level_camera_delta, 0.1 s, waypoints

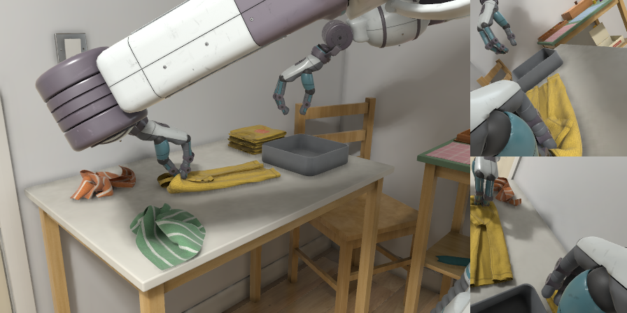R 185 263 1321, 0 100 0, -98 0 20, 32, tips 21 32 153, 30 84 155, 6 84 155. L -149 391 1074, 15 98 11, -82 19 -54, 0, tips 14 -55 150, 26 -68 154, 5 -69 154. Camera 439, 0 30 95, 100 0 0

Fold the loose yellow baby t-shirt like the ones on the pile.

R499501499500501500499t500500500i500500500m500500500 L486478484499500501500t512472487i503523489m501512494
